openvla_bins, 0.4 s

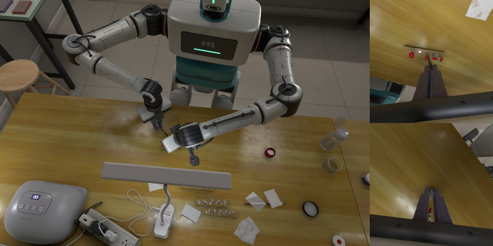R -123 14 997, -3 49 87, 83 -48 29, 12. L -51 65 877, -27 12 96, -83 47 -29, 7. Base. Camera 890, 3 -49 -87

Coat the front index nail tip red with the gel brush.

128 128 128 128 128 128 20 120 119 134 122 131 126 1 128 128 128
